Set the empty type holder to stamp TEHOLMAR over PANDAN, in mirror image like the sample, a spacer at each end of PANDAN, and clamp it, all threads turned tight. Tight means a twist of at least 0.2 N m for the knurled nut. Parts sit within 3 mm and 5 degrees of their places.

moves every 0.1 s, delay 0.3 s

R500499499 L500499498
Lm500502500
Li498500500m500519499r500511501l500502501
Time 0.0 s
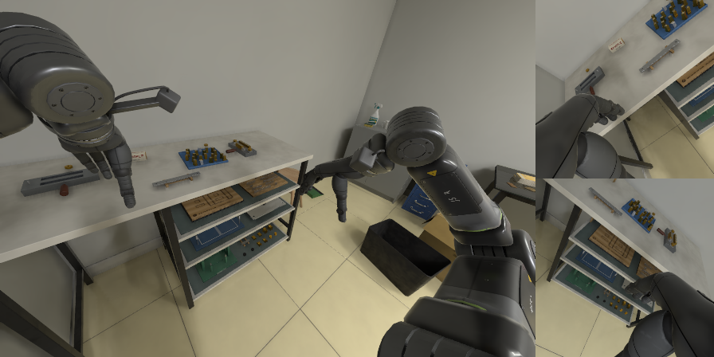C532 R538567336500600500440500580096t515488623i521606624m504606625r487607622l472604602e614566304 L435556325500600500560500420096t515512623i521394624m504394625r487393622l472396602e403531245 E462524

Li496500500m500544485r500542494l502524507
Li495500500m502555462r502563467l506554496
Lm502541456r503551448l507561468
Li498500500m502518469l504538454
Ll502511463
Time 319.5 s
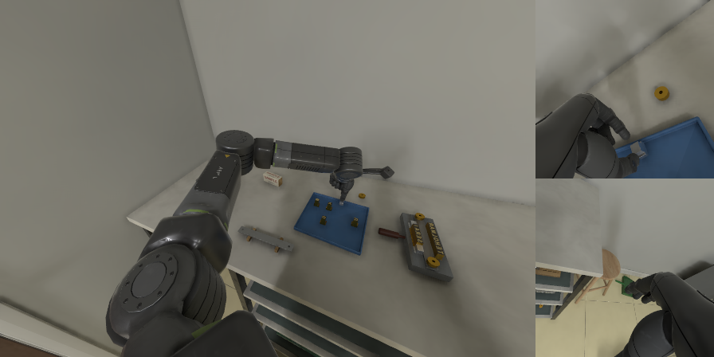C535 R612567189500600500583500556096t515488623i521606624m504606625r487607622l472604602e579570118 L563616379500600500466500406010t515471624i515435625m506457574r490460566l479461559e475554357 E556532

hold
hold
hold
Lt500498500i500501500
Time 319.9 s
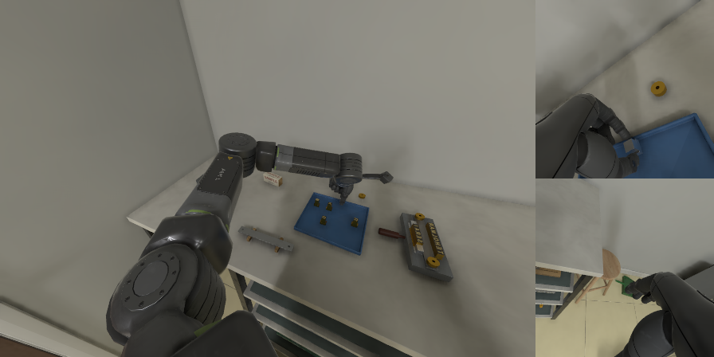C535 R612567189500600500583500556096t515488623i521606624m504606625r487607622l472604602e579570118 L563620379500600500467500406010t515471624i515435625m506457574r490460566l479461559e476555357 E556532

Lt500496500i500503500
hold
Lt500496500i500504500
Lt500496500i500504500
Li500504500
Lt501500500i500501500
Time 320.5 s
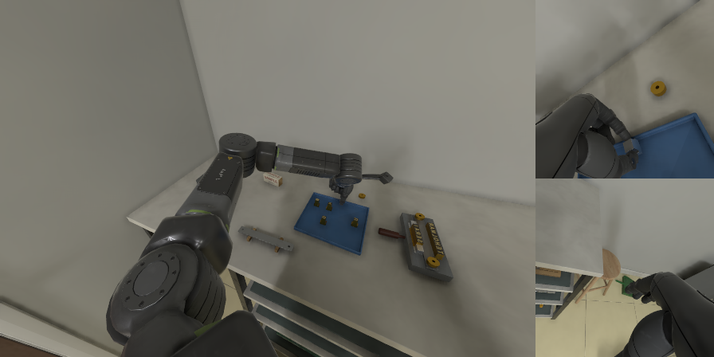C535 R612567189500600500583500556096t515488623i521606624m504606625r487607622l472604602e579570118 L563619379500600500467500406004t515467624i515439625m506457574r490460566l479461559e476555357 E556532

Lt501494498i501505498m500500499l500499499
Lt501489496i502510496m500500497r500500497l500500498
Lt501486495i502513495l501500497
L499499500m500500497r500500497l501500497
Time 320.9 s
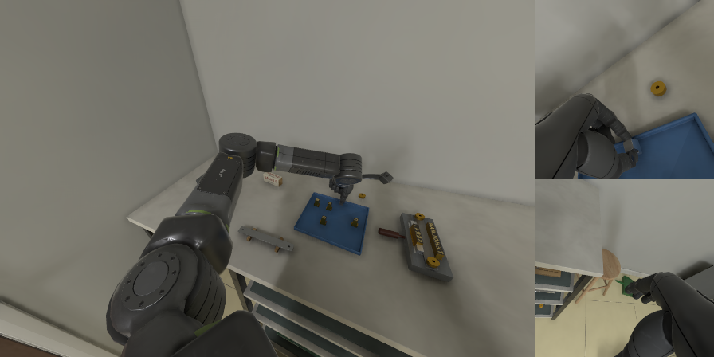C535 R612567189500600500583500556096t515488623i521606624m504606625r487607622l472604602e579570118 L563619379500600500467500406003t515466624i516440625m506457574r490460566l479461559e476555357 E556532

L499495500m500500497r500500497
L499489500m500500497r500500497l500500498
L500479500m500500497r500500497l500500498
L498472500
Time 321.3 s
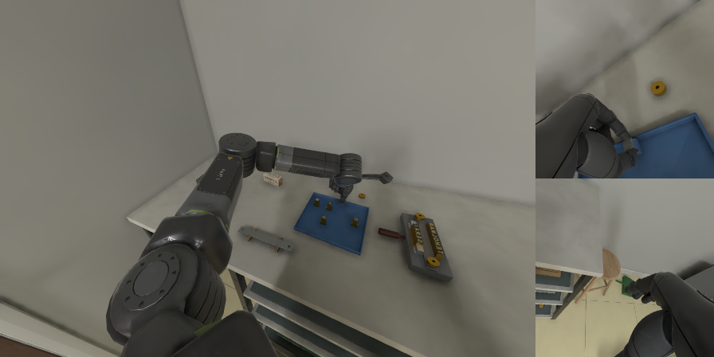C535 R612567189500600500583500556096t515488623i521606624m504606625r487607622l472604602e579570118 L562619379500600500467500406001t515465624i516441625m506456571r490460562l479461556e476555357 E556532

L490471503m500500497r500499497l500499498e488488500
L480476506e479489500
L466486511501501500500
L454493515m500500497r499499499l500499498
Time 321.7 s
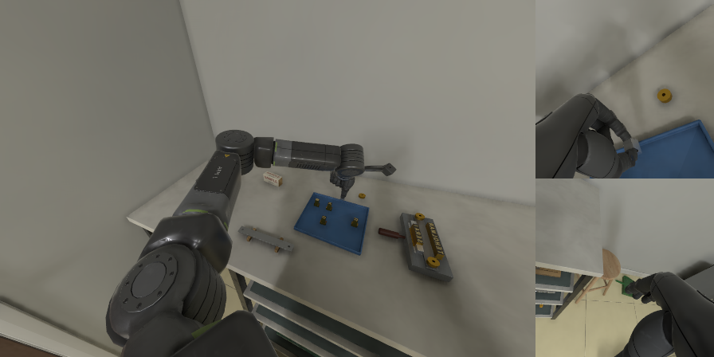C535 R612567189500600500583500556096t515488623i521606624m504606625r487607622l472604602e579570118 L561610379500600500467500406001t515465624i516441625m506456567r491460559l479461554e473552357 E556532

L444500519501501500500
L441499520501501499500
L440499520502501499500m500499499r500499499l500499499
L439499520
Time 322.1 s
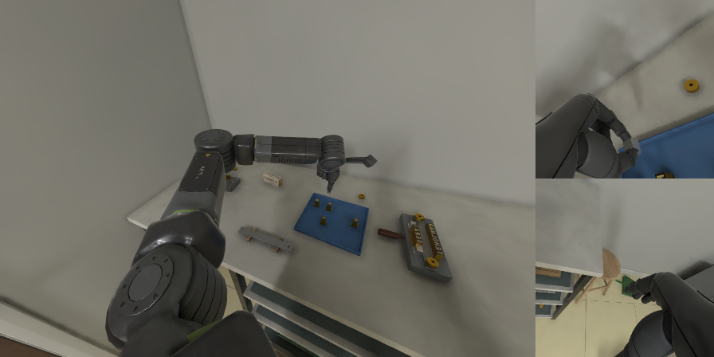C535 R613567189500600500583500556096t515488623i521606624m504606625r487607622l472604602e579570118 L545607385500600501466501406001t515465624i516441625m507456564r490459557l478459551e457553356 E556532

L439499520501500500500
L440499520501500500500
L440499520502501500500
L440500520e456514471
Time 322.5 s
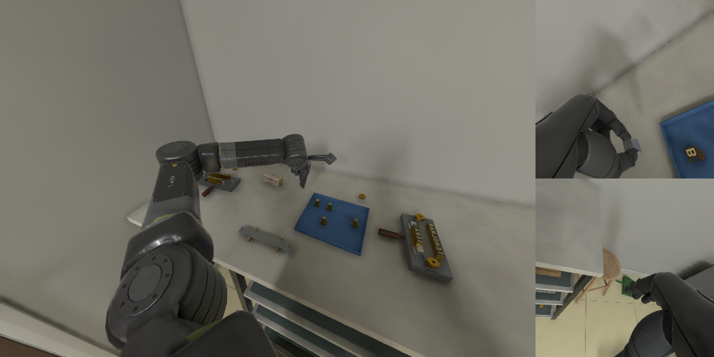C535 R613567189500600500583500556096t515488623i521606624m504606625r487607622l472604602e579570118 L522607393501600503465504406002t515465624i516441625m507455563r490458556l478458551e435557350 E556532

L439500520502501500500e460515470
L440499520e466516470
L441499520502501499500
L440500521
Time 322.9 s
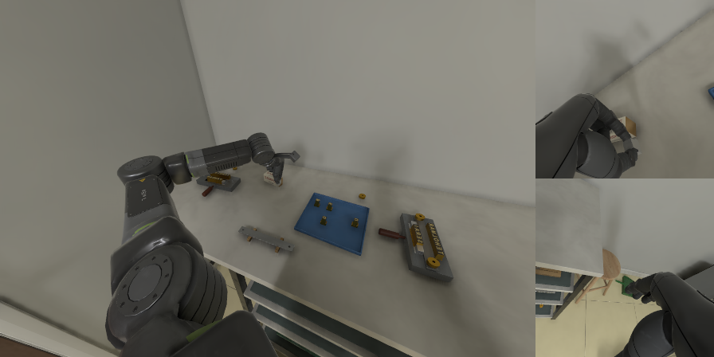C535 R612566189500600500583500556096t515488623i521606624m504606625r487607622l472604602e579570118 L498606401502600506464506407002t515465624i516441625m507455563r490458556l478458551e417562340 E556532

L440500521502501500500
L441499520e483511478
L441499520502501500500
L441500520502501499500
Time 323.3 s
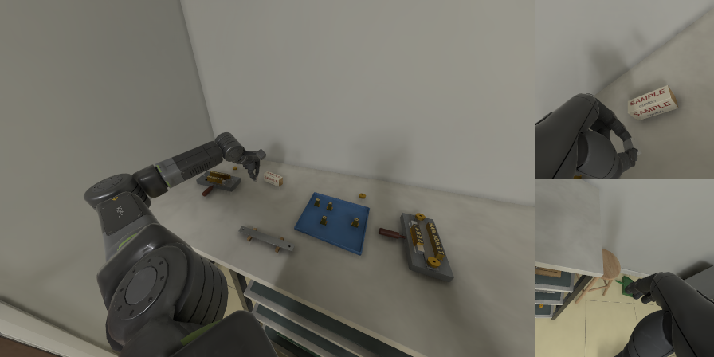C535 R613567189500600500583500556096t515488623i521606624m504606625r487607622l472604602e579570118 L474606409503600508463508408002t515465624i516441625m507455563r490458556l478458551e407566329 E556532

L441499520
L440499520502501500500
L441499520502501500500e499506498
L442500520e502506501
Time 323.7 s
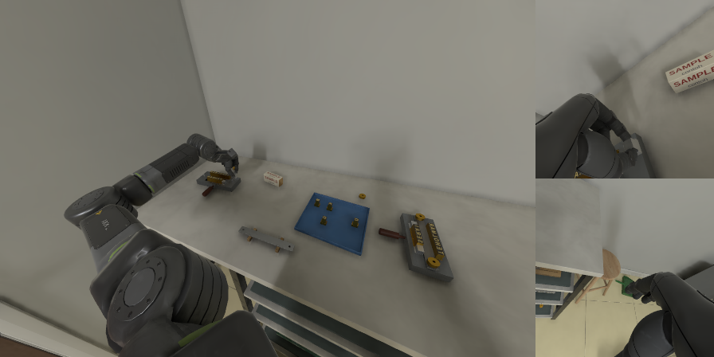C535 R613567189500600500583500556096t515488623i521606624m504606625r487607622l472604602e580570118 L450606417504599510462511408002t515465624i516441625m507455563r490458556l478458551e402570323 E556532

L449502518501501500500e505505505
L456504515502501500500
L470505510
L482503506
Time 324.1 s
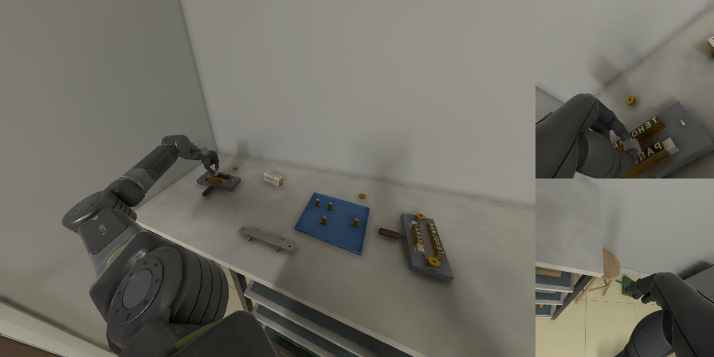C535 R613567189500600500583500556096t515488623i521606624m504606625r487607622l472604602e580570118 L428607425505599512461513409002t515465624i516441625m507455563r490458556l478458551e403572323 E556532

L494501503
hold
hold
hold
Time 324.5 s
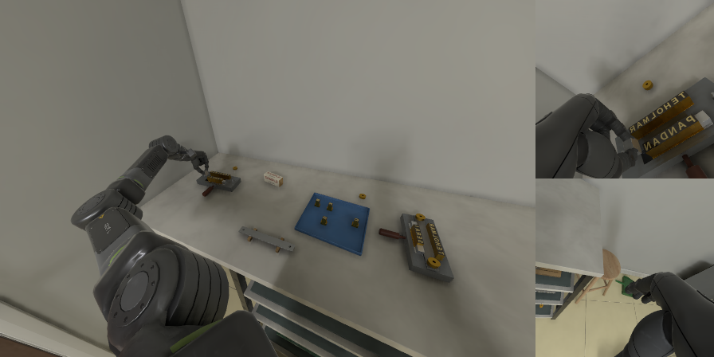C535 R613567189500600500583500556096t515488623i521606624m504606625r487607622l472604602e580570118 L418609428506599513461514409002t515465624i516441625m507455563r490458556l478458551e404572325 E556532

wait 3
L502498499
hold
hold
L502499500
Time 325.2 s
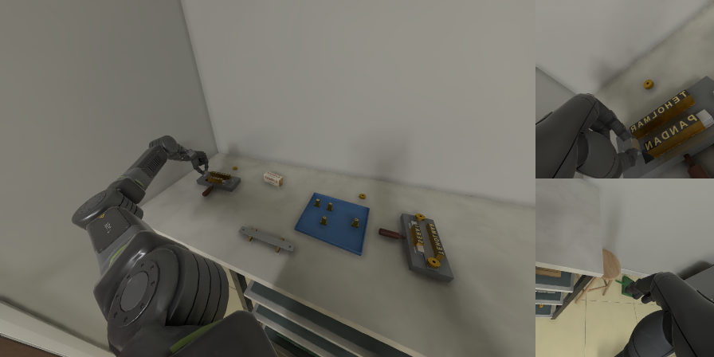C535 R613567189500600500583500556096t515488623i521606624m504606625r487607622l472604602e580570118 L419609429505599513461514409002t515465624i516441625m507455563r490458556l478458551e404572325 E556532

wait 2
L501501499499498500500
L500503499499496499500
L500505499498495499500
L501505499499496499500
L502505499
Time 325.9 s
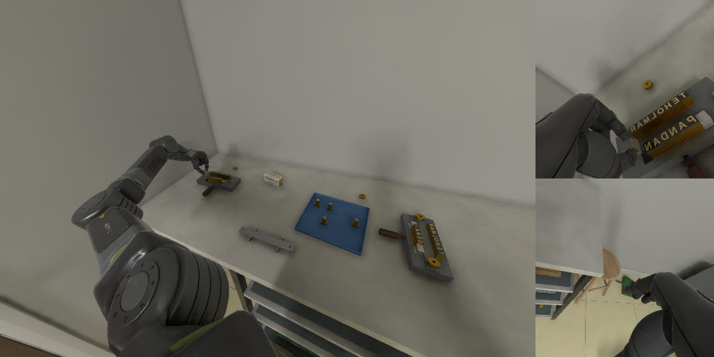C535 R613567189500600500583500556096t515488623i521606624m504606625r487607622l472604602e580570118 L419609428506599512463513408002t515465624i516441625m507455563r490458556l478458551e404572324 E556532

L502505499
L502505499499500500500
L502505499
L502505500
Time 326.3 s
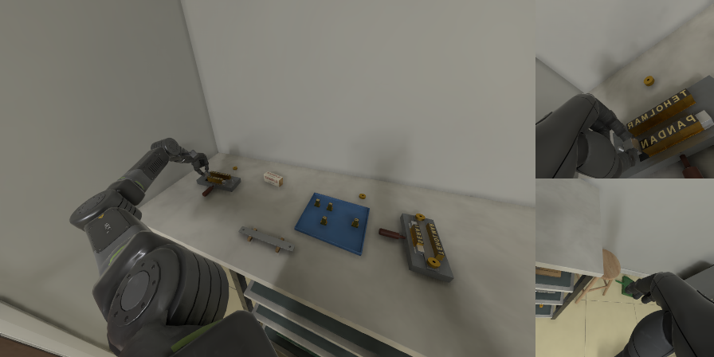C535 R613567189500600500583500556096t515488623i521606624m504606625r487607622l472604602e580570118 L419612428506599512466513407002t515465624i516441625m507455563r490458556l478458551e404572324 E556532

L502504500
L502503500
L501501500
L500500500
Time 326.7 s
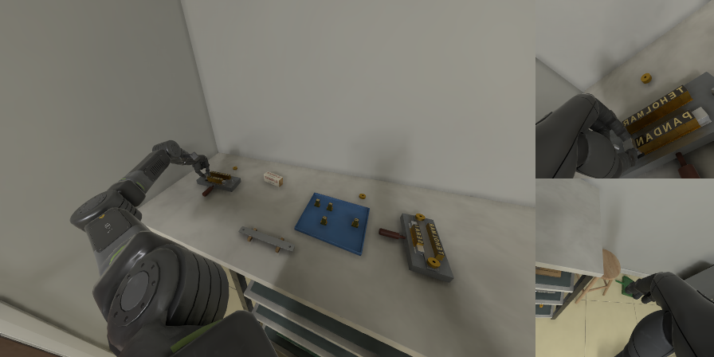C535 R613567189500600500583500556096t515488623i521606624m504606625r487607622l472604602e580570118 L419614428506599511466512407002t515465624i516441625m507455563r490458556l478458551e404573324 E556532

hold
L502500499
L501500498
L500500497
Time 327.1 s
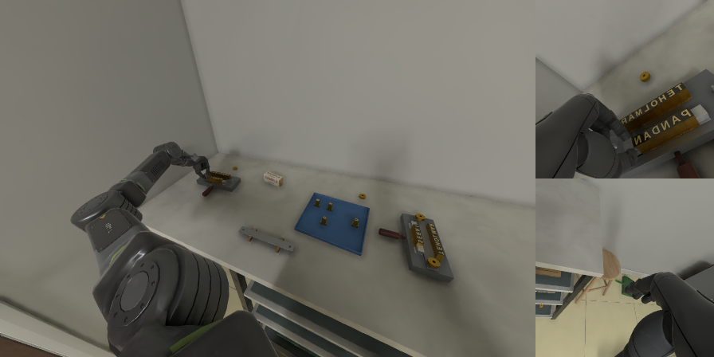C535 R613567189500600500583500556096t515488623i521606624m504606625r487607622l472604602e580570118 L419615428506599511466512407002t515465624i516441625m507455563r490458556l478458551e404573324 E556532

L500500499498500501500
L502502501495500502500
L503504502493500503500
L503504503492500504500
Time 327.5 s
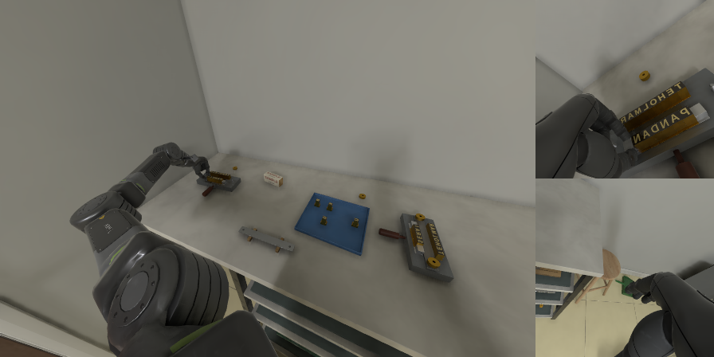C535 R613567189500600500583500556096t515488623i521606624m504606625r487607622l472604602e580570118 L419615427506599511466512407002t515464624i516441625m507455563r490458556l478458551e404573324 E556532

L502503502493500503500
L502502502495500503500
L502500501
hold
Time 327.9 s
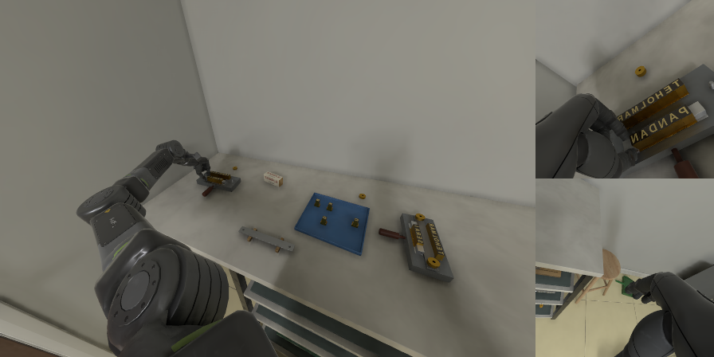C535 R613567189500600500583500556096t515488623i521606624m504606625r487607622l472604602e580570118 L419617428502600501466502406002t515464624i516441625m507455563r490458556l478458551e407570329 E556532

hold
Lt501491497i501509497r500499500
L501499500t500497499i500503499
Lt500501500i500499500r500501500
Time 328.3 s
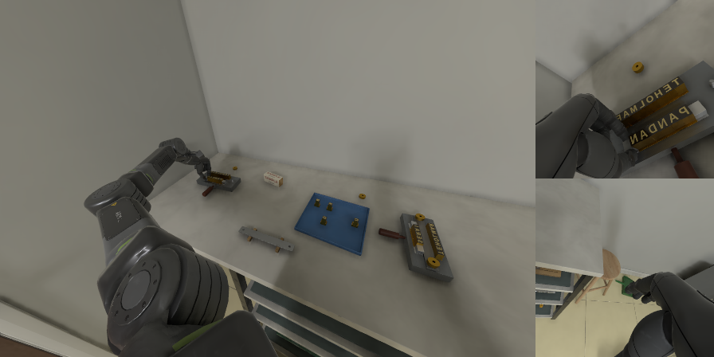C535 R613567189500600500583500556096t515488623i521606624m504606625r487607622l472604602e580570118 L419617428501600498466499406002t515465624i516441625m507455563r490458556l478458551e408569330 E556532

Lt500501500i500498500r500501500
Lt500501500i500498500
Lt500501500i499497500
Lt500501500
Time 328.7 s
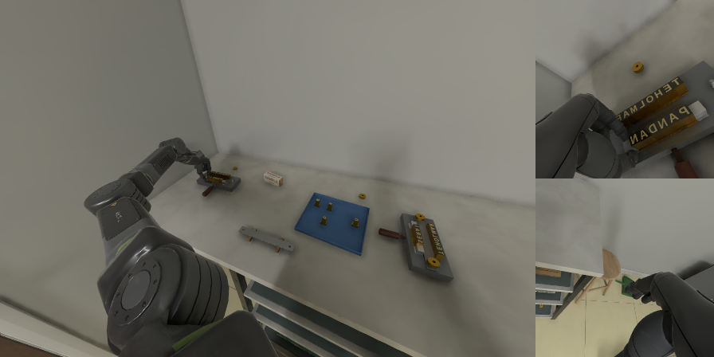C535 R613567189500600500583500556096t515488623i521606624m504606625r487607622l472604602e580570118 L419617428500600498466499406005t515467624i516440625m507455563r490458556l478458551e408569330 E556532

hold
Li500498501
L502492500t500506500i499492501m500500502r500501502l500501501
L502480500t500509501i499487501m500500504r500501504l500501503
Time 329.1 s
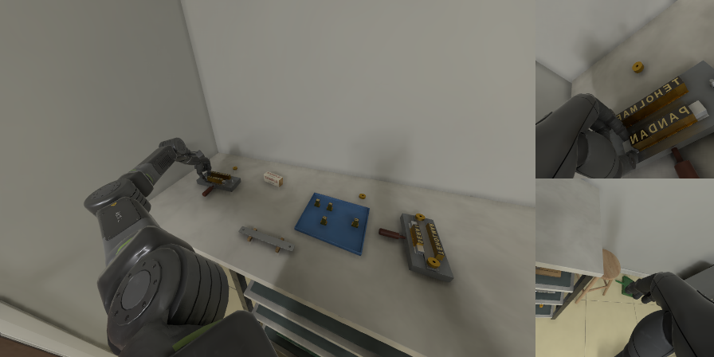C535 R613567189500600500583500556096t515488623i521606624m504606625r487607622l472604602e580570118 L419617428500600498466499406006t515468624i515438624m507455563r490458556l478458551e408569330 E556532

L502468500t501509500i500491500m500501504l501502506
L501462500i500497500m500501507r500500506
L501466500t500503500m500501507l500501502
L501475500r500500504l500500502
L501485500
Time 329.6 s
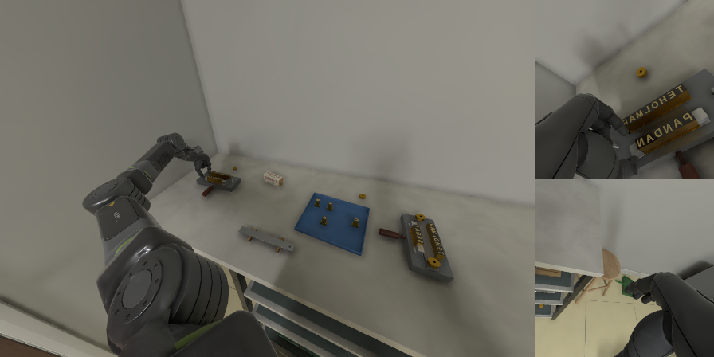C535 R613567189500600500583500556096t515488623i521606624m504606625r487607622l472604602e580570118 L419609428501600499466499406020t515476624i515427625m507456567r490460560l478460555e408567330 E556532

Lm500500501r500500502
Ll500500502
hold
hold
